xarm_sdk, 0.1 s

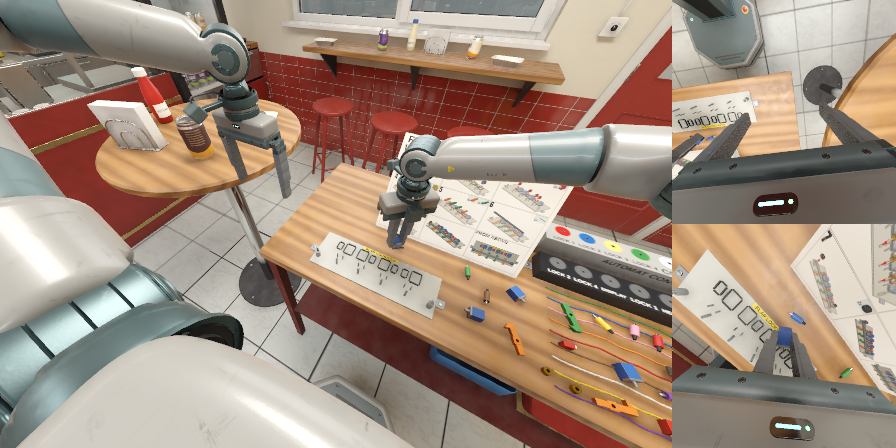R 540 76 77, 0 -1 -100, 66 -75 0, 23. L 429 409 229, 0 0 -100, 0 100 0, 128. Base. Camera 125 41 574, 59 32 -75, 48 -88 0
right.set_servo_cartesian([540.1, 75.9, 77.4, 179.8, 0.3, 41.1])
right.set_gripper_position(152)
left.set_servo_cartesian([429.3, 409.0, 229.2, -179.9, -0.1, -179.9])
left.set_gripper_position(850)
base.move(0.0, 0.0, 0.0)

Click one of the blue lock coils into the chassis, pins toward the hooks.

right.set_servo_cartesian([511.3, 150.6, 75.4, 180.3, -0.1, 15.6])
right.set_gripper_position(0)
left.set_servo_cartesian([429.1, 408.7, 229.3, -180.0, 0.0, -179.9])
